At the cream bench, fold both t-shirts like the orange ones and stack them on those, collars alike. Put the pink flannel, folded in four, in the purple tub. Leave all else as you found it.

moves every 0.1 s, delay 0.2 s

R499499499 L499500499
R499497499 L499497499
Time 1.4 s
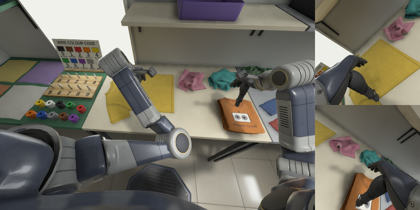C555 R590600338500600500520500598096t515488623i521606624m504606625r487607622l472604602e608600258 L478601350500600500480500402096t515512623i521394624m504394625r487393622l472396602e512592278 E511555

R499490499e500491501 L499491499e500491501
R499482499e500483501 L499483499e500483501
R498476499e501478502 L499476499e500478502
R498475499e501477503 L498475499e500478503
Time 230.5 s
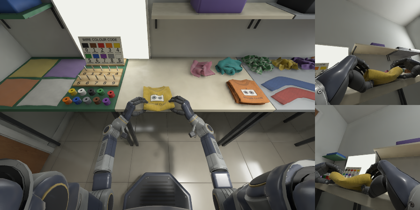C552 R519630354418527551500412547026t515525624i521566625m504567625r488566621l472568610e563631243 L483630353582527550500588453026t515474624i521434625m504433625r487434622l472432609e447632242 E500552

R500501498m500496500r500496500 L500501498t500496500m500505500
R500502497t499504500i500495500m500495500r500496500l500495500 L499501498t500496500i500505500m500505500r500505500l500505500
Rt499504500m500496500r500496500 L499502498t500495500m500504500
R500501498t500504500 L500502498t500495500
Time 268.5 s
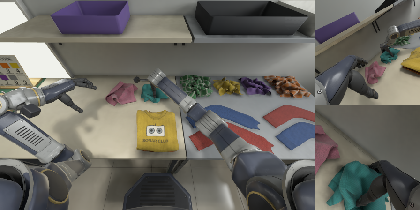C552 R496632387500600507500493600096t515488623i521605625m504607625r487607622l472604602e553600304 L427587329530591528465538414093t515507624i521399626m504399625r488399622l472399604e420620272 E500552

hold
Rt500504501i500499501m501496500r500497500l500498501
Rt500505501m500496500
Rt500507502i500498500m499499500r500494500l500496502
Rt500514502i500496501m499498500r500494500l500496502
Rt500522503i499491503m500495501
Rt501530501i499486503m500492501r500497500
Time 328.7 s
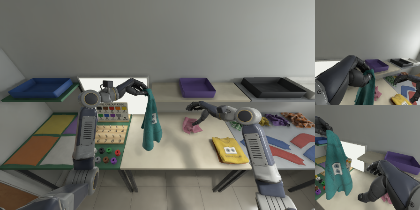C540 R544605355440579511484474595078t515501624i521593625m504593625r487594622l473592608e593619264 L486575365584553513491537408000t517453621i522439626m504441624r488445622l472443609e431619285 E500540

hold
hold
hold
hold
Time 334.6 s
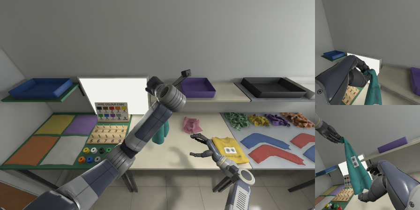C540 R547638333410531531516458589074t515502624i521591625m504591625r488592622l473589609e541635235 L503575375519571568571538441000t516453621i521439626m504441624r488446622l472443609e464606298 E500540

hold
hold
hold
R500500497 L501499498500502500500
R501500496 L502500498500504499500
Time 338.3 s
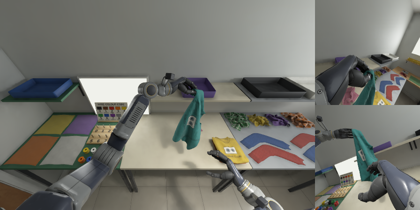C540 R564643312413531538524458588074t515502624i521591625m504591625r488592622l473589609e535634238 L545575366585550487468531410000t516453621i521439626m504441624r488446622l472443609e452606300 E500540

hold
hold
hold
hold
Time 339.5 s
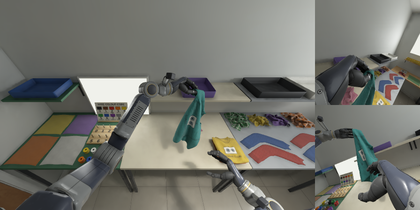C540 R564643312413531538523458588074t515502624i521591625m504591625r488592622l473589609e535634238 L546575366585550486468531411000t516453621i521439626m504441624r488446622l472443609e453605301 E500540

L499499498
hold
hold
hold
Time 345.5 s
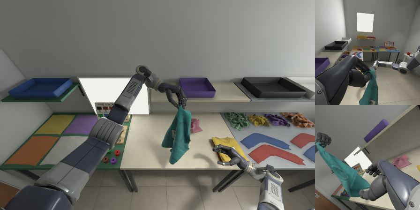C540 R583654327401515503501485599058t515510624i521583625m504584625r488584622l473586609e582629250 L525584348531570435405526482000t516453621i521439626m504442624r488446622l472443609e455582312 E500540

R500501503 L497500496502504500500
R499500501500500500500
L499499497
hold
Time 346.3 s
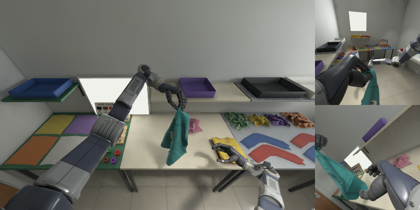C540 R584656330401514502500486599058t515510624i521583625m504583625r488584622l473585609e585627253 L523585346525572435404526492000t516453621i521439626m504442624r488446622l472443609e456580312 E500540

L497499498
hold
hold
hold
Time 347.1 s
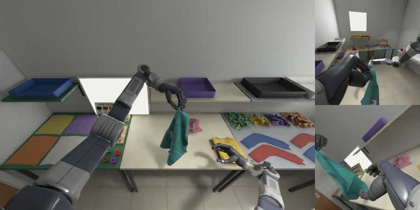C540 R584656330401514502500486599058t515510624i521583625m504583625r488584622l473585609e585627253 L523585346525572435404526492000t516453621i521439626m504442624r488446622l472443609e456580312 E500540

hold
hold
hold
hold
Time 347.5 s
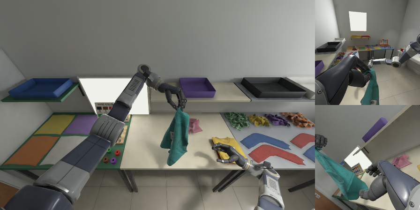C540 R584656330401514502500486599058t515510624i521583625m504583625r488584622l473585609e585627253 L523585346525572435404526492000t516453621i521439626m504442624r488446622l472443609e456580312 E500540

hold
hold
hold
hold
hold
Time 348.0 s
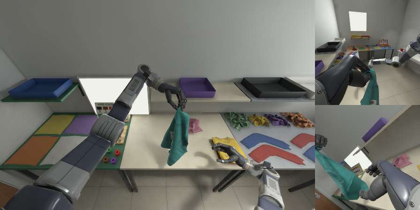C540 R584656330401514502500486599058t515510624i521583625m504583625r488584622l473585609e585627253 L523585346525572435404526492000t516453621i521439626m504442624r488446622l472443609e456580312 E500540

hold
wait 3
R497497502500498499500
R496496506499497497500t500501500i500499500r500499500
R493495511499495495500
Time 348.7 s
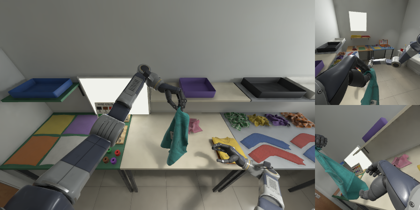C540 R584656330401514502500486599058t515510624i521583625m504583625r488584622l473585609e585627253 L523585346525572435404526492000t516453621i521439626m504442624r488446622l472443609e456580312 E500540

R491494514500493493500r500499500l500499500e512490513
R489492517500491491500m500499500r500499500
R487492519500490489500t500501500r500499500
R485492519500489489500t500506500i500497500m500498500
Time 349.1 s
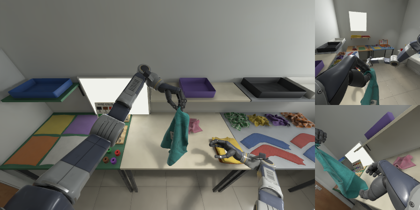C540 R581654336403523493490487599057t515511624i521582625m504583625r488583622l473585609e588624257 L523585346525572435404526492000t516453621i521439626m504442624r488446622l472443609e456580312 E500540

R485492519501489489500t500501500i500499500m500499500r500499500l500499500
R484493517501489489500t500505500i500497500m500498500
R484494516502489490500t500499500i500499500m500499500r500499500
R484494514502489490500i501500500
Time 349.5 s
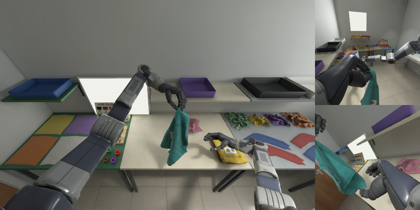C540 R576652344411538477471490595052t515514624i521581625m504581626r488582622l473584609e591618266 L523585346525572435404526492000t516453621i521439626m504442624r488446622l472443609e456580312 E500540

R483495513503489490500i501500500m500499500r500498500l500499500
R482496512503489490500
R481497512504489489500t500501500i499499500
R481497511504488489500i499499500m500499500
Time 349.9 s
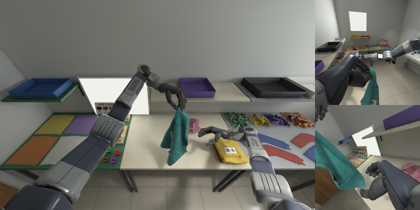C540 R569650350422552464454493588051t515514624i522580625m504580626r488581622l473583609e592612277 L523585346525572435404526492000t516453621i521439626m504442624r488446622l472443609e456580312 E500540

R480498510504487490500r500499500l500499500
R479498510505487490500t500505500i500497500m500498500
R478498509505488490500t500501500i500499500m500499500r500498500l500498500
R478498507506489491500t500505500i500497500m500498500
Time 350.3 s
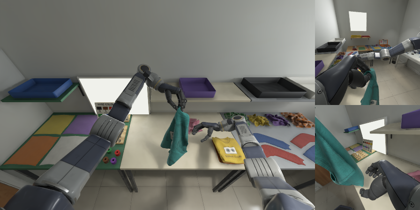C540 R562650355439565454437496578049t515515624i521579625m504579626r488580622l473582609e590605287 L523585346525572435404526492000t516453621i521439626m504442624r488446622l472443609e456580312 E500540

R478498505506489492500t500499500i500501500m500500499
R476498502506490493500i500501500m500500499 L499499497
R476499500505492494500i500501500m500501500
R477500498504494496500
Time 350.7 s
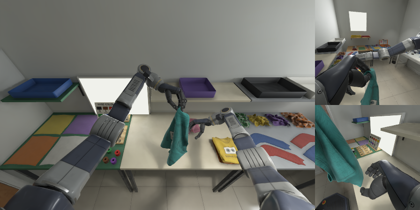C540 R554651359457576451424500565045t515518624i521577625m504578625r488578622l473580609e585601293 L523585346525572435404526492000t516453621i521439626m504442624r488446622l472443609e456580312 E500540

R479501496504496498500e497503500
R484501495503497499500e499503498
R489500495502498499500
hold
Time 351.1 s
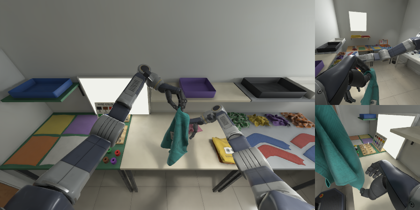C540 R545651358466581453419500558047t515516624i521578625m504578625r488578622l473580609e583603293 L523585346525572435404526492000t516453621i521439626m504442624r488446622l472443609e456580312 E500540

R497499498
hold
R499499498
hold
R498500497
R495500495
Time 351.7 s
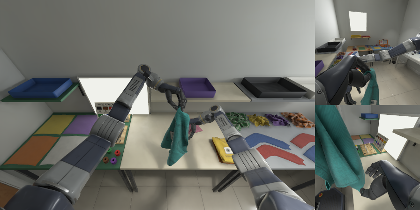C540 R543651358467582453418500557047t515516624i521578625m504578625r488578622l473580609e583604292 L523585346525572435404526492000t516453621i521439626m504442624r488446622l472443609e456580312 E500540

R493501493
R492501492
R491502490
R491502488t500501500
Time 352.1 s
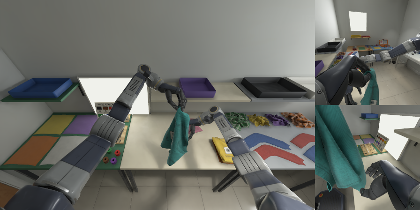C540 R541652356467582453418500557047t515516624i521578625m504578625r488578622l473580609e583606291 L523585346525572435404526492000t516453621i521439626m504442624r488446622l472443609e456580312 E500540

R491502487t499500500m500499500
R492502487m500499500r500498500l499498500
R494502487t500505500i500497500m500499500
R495502488t500502500m500497500l500498500
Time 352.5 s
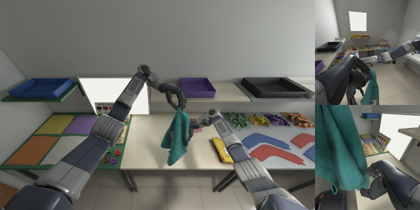C540 R537653352467582453418500557047t515516624i521578625m504578625r488578622l473580609e583610287 L523585346525572435404526492000t516453621i521439626m504442624r488446622l472443609e456580312 E500540

R496501491t501507499i500497500m500498500r500495500l500495500
R497500493t500499500i500499500r500499500l500499500
Rt500499500
Rl500502500
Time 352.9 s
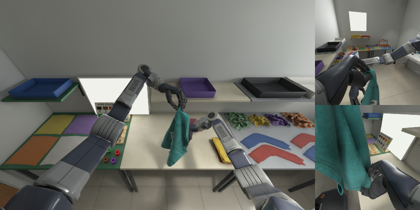C540 R536654348467582453418500558039t515521624i521575625m504576625r488574622l472576609e583614283 L523585346525572435404526492000t516453621i521439626m504442624r488446622l472443609e456580312 E500540

hold
hold
hold
hold
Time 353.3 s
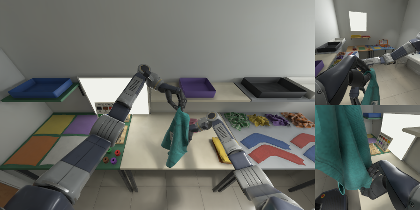C540 R536654348467582453418500557041t515519624i521575625m504576625r488575622l472577609e583614282 L523585346525572435404526492000t516453621i521439626m504442624r488446622l472443609e456580312 E500540

hold
hold
hold
hold
hold
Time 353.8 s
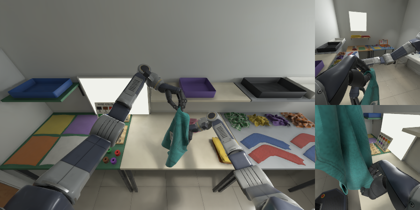C540 R536654348467582453418500557041t515519624i521575625m504576625r488575622l472577609e583614282 L523585346525572435404526492000t516453621i521439626m504442624r488446622l472443609e456580312 E500540

Rt500502500i500498500m500498500r500498500l500499500
Rt500504500m500499500r500494500l500494500
Rt500501500i500499500r500498500l500498500
Rt500504500i500498500m500499500r500495500l500495500
Rt499500500i500499500r500499500l500499500
R500499499t500502500i500499500r500497500l500497500
Rt501511498i500494499m500497499r500498500l500497500
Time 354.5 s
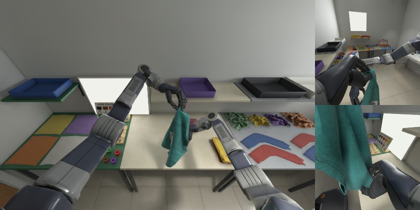C540 R536654348467582453418500557036t515522624i521572625m504574625r488570622l472573609e583614282 L523585346525572435404526492000t516453621i521439626m504442624r488446622l472443609e456580312 E500540

Rt500501500i500498500m500496500r500501500l500501500
Rt500507499i500496500m500498500r500498500l500498500
Rt501513496i500492498m500496499r500497500l500497500
Rt502525492i500486496m500493498r500496500l500496500
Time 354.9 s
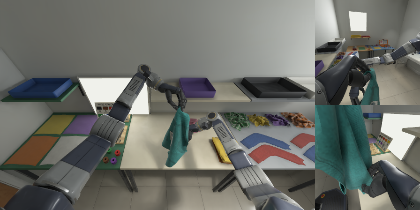C540 R536654348467582453418500557027t515527624i521569625m504571625r488569622l472571609e583614282 L523585346525572435404526492000t516453621i521439626m504442624r488446622l472443609e456580312 E500540

Rt502522492i500487496m500492498r500497500l500497500
R500499499m500494499r500497500l500497500
Rt501509496i500492498m500496499r500496500l500496500
Rt501510496m500497500l500496500
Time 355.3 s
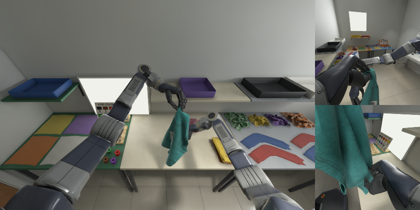C540 R536654348467582453418500557001t516546619i521559623m504564623r488565622l472567609e583614282 L523585346525572435404526492000t516453621i521439626m504442624r488446622l472443609e456580312 E500540

R499499499i499490498m500497500r499497500l500497500
Rt501511496i499490497m500496500r499497500l500497500
Rt501512495i499489496m500496499r500497500l500497500
R499499499t502513495i499488496m500496499r500497500l500497500
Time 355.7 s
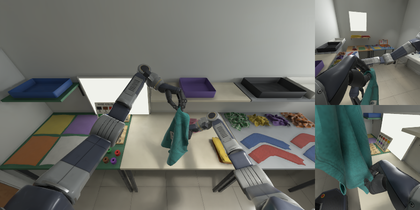C540 R536654348467582453418500557000t516546619i521559624m504561623r487561622l472563609e583614282 L523585346525572435404526492000t516453621i521439626m504442624r488446622l472443609e456580312 E500540

Rm500496499
R500498499t502513494i500487496r500498500l500498500
Rt502514494i500485495m500495499r500498500
Rl500498500
R499499499r500498500
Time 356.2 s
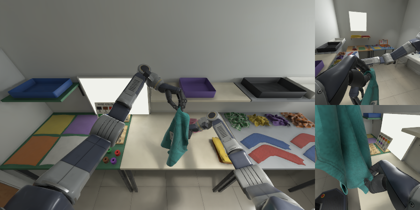C540 R536654348467582453418500557000t516547620i521560625m504559624r487557622l472559609e583614282 L523585346525572435404526492000t516453621i521439626m504442624r488446622l472443609e456580312 E500540

Rt502515492i499484494m501495498l500498500
Rr500498500
Rt501516492
hold
Rm500495498
hold
Rl500499500
R501498497500501499500 L496499497499498501500
R503497496501503499500 L493500496498496501500
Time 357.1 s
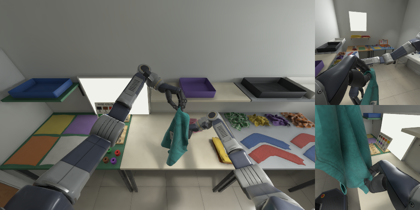C540 R536654348467582453418500557000t517547620i521559625m504557624r487554622l472556609e583614283 L523585346525572435404526492000t516453621i521439626m504442624r488446622l472443609e456580312 E500540

R504495494502504499500 L490501496498494502500
R506494493502505499500 L488501496497492502500
R508492492502506498500 L485501495496490503500
R509492491502507498500 L483502494495489503500e479519493
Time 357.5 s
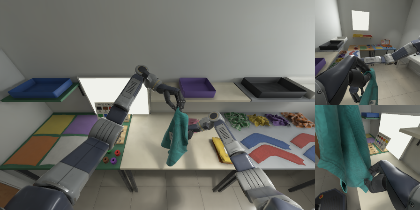C540 R538653347466583455420500561000t517547620i521559625m504557624r487554622l472555609e584615279 L521585345527571435404524486000t516453621i521439626m504441624r488446622l472443609e453584311 E500540

R508492491502507498500 L483502494495488503500
R507492491502507497500i499483494 L483502494495488504500
R506491492503507497500e504505485 L483502495494489504500
R504491493503507497500 L484503495494489503500
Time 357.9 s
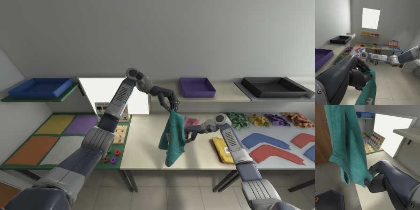C540 R541650344464585462427500568000t517547620i521559625m504557624r487554622l472555609e586619272 L515586344535568435407518469000t516453621i521439626m504441624r488446622l472443609e445593308 E500540

R502491493502507497500t502517492m500495498r500499500 L484503495494489503500
R500491493502508497500 L484503495494489503500
R499492493502508497500 L484503495494489503500
R499491494502507497500i499483493l500499500 L485503495493489503500
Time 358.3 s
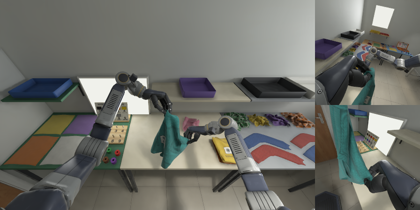C540 R544646342464588469435500576000t517547621i521559626m504556624r487554622l472555609e587622265 L509587342542564436413510452000t516453621i521439626m504441624r488446622l472443609e438600304 E500540

R498491494502507497500 L485504495493489503500
R498491494502508497500 L485504494493490503500
R498492494502508497500 L485504494492490503500
R498491494502508497500 L485504495492490503500
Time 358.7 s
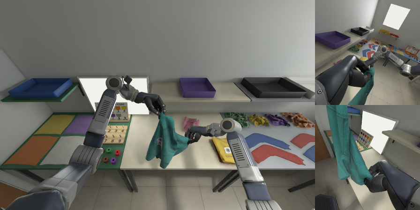C540 R544643340465591476444500583000t517547621i521559626m504556624r487553622l472554609e585625260 L503589341551560438422500437000t516453621i521439626m504441624r488446622l472443609e433606299 E500540

R498491495502507496500 L486505495493490503500
R498491495502507496500 L486504495492489503500
R498492495502507496500 L486505495492489502500
R497491495502507497500 L486505494492490502500
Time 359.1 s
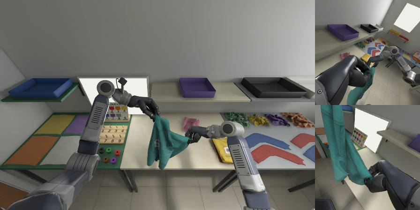C540 R543639338467593483455500589000t517547621i521559626m504556624r487553622l472554609e583627256 L497591339558555440433489426000t516453621i521439626m504441624r488446622l472443609e430610294 E500540

R497491495501507497500 L486505494492490502500
R497491495501507496500 L486505495491490501500
R497491495501507496500e501500499 L486505495491490501500
R497491494501506496500e501499500 L486505495492490501500
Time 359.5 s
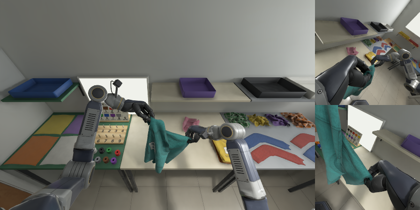C540 R542636337471595489465500594000t517547621i521559626m504556624r487553622l472554609e581629254 L491593337566550443447477418000t516453621i521439626m504441624r488446622l472443609e427615289 E500540

R497491495501506496500e500500501 L486504494492490501500
R496492495501506497500e500500503 L486505494491490501500
R495492495501506497500 L487505495491490500500
R495491495501506497500 L487505495492490500500
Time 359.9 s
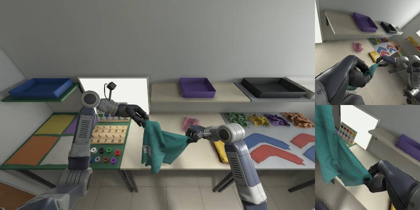C540 R541632336476597493475500597000t517547621i521559626m504556624r487553622l472554609e580629254 L485595336574544448461466415000t516453621i521439626m504441624r488446622l472443609e425618284 E500540

R495491495501505496500 L486505495492490500500e495506488
R495491495500505496500 L486505494491490500500
R494491495500505497500 L487505494491490499500
R493491495501505497500 L487505495492490499500
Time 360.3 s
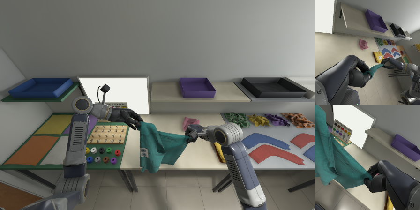C540 R539629334480598497483500599000t517547621i521559626m504555624r487553622l472554609e580628256 L479598334581537455474454415000t516453621i521439626m504441624r488446622l472443609e424621279 E500540

R493491495500505497500 L487505495492490499500
R493491496500505497500 L487505494491490499500
R493491496500504497500 L488505494491490499500
R492491495500504497500 L488505495491491498500e496504488
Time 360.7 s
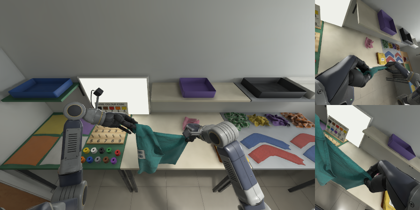C540 R537625332485599498491500600000t517547621i521559626m504555624r487553622l472554609e581627260 L474600333588531464487444419000t515453621i521439626m504441624r488446622l472443609e424624273 E500540

R493492496501504497500 L489505495492492498500e492502488
R494493497501503497500 L490504495494493499500e495502490
R496494497500502498500 L493502496495495499500
R497496497500502499500 L496501497496496499500
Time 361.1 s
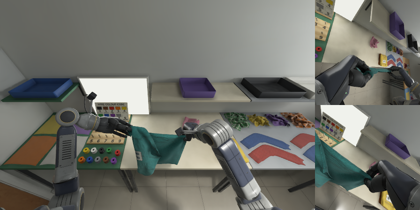C540 R534621331489599500498500600000t517547621i521559626m504555624r487553622l472554609e581625266 L469602331593524473496433426000t515453621i521439626m504441624r488446622l472443609e423626268 E500540

L498500498
hold
hold
hold
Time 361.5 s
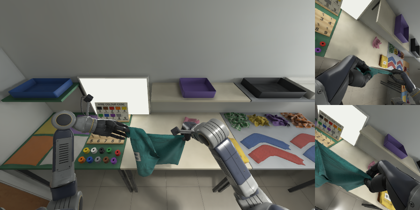C540 R532620331491600500500500600000t517547621i521559626m504555624r487553622l472554609e581623269 L467603331595522478500429429000t515453621i521439626m504441624r488446622l472443609e423627266 E500540

hold
L501500499
R501500499 L502500499
hold
hold
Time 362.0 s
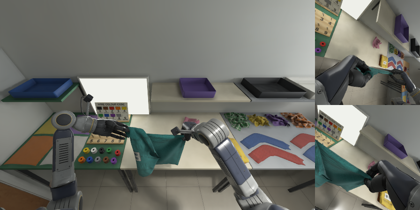C540 R532620331491600500500500600000t517547621i521559626m504555624r487553622l472554609e581623269 L467603331595522478500429429000t515453621i521439626m504441624r488446622l472443609e423627266 E500540

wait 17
R501500498 L500500499502501501500
R501501498500500501500 L500501499504502502500
R500503498500500502500 L501502498506503504500
R500504498500500502500 L501502498508504505500
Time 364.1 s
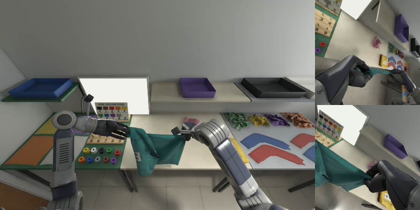C540 R533620331491600500500500600000t517547621i521559626m504555624r487553622l472554609e581624269 L467603331595522477500430429000t515453621i521439626m504441624r488446622l472443609e423627266 E500540

R501504497500500503500 L501503498510505507500
R501505497500500503500 L501504497511506508500
R501506497500500503500 L501504497510506509500
R501506497500500503500 L501503497510506509500
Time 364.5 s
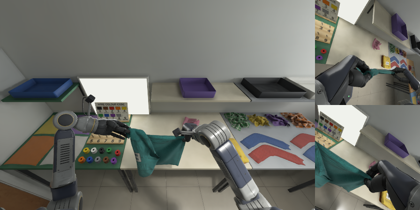C540 R533622330488599500500500600000t517547621i521559626m504555624r487553622l472554609e580625266 L467605331591532475500439421000t515453621i521439626m504441624r488446622l472443609e423627266 E500540

R501506497500500503500 L501503497510506510500
R500505497500500503500 L501504497510505510500
R501505497500500503500 L501504497509505510500
R501506497500500503500 L502504497509505510500
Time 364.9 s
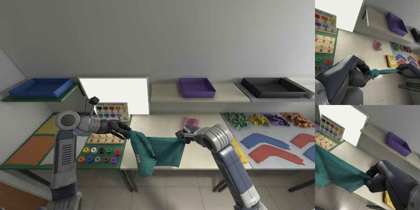C540 R533625329483599500500500600000t517547621i521559626m504555624r487553622l472554609e578628260 L467607330583549473500452412000t515453621i521439626m504441624r488446622l472443609e422627266 E500540

R501506498500500503500 L502503497508504511500
R500506498500500503500e496504490 L501503497508504511500
R500505497501500503500e496504489 L501504497507504511500
R501505497500500503500e494504489 L502504497507504511500
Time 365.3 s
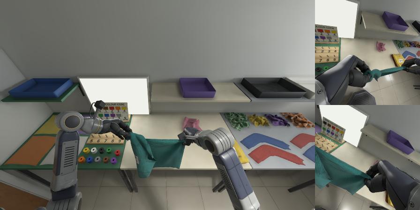C540 R533627329479598500500500600000t517547621i521559626m504555624r487553622l472554609e575631255 L467610329572565475500464407000t515453621i521439626m504441624r488446622l472443609e422627266 E500540

R501505498500500503500e492504489 L502504497506503512500
R501506498500500503500e491504489 L502504497506503512500
R501506497500500503500e491504489 L502504497505504512500
R500506497500500503500 L502504498505504512500
